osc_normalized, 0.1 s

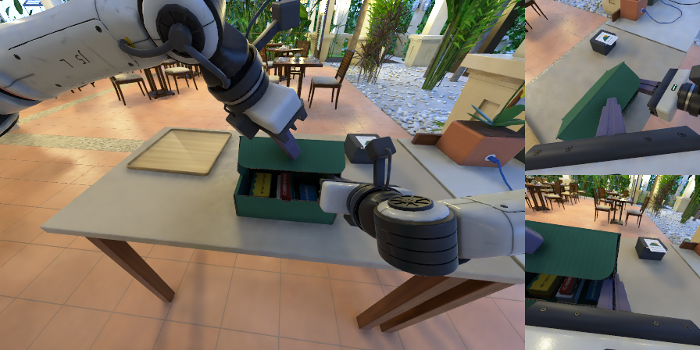R 498 -120 113, 87 2 -49, 2 -100 -1, 2. L 464 -7 209, 45 -43 -78, -69 -72 0, 0. Base. Head 8 40. Camera 154 12 400, 76 11 -64, 14 -99 0

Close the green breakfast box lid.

[0.000, 0.000, 0.000, 0.000, 0.000, 0.000, 1.00, 0.069, 0.080, 0.071, 0.026, 0.017, -0.073, 1.00, 0.000, 0.000, 0.000, 0.000, 0.000]
